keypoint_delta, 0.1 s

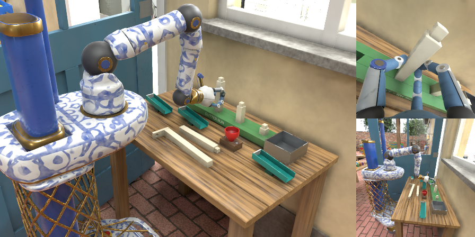R 197 680 1446, 70 28 66, 69 -2 -73, 18, tips 0 -27 146, 3 11 141, -7 10 141. Base. Camera 800, 1 48 88, 100 -1 0

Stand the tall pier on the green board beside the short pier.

R500509500503500497497501503t500534481i477478475m524480478 B500500500
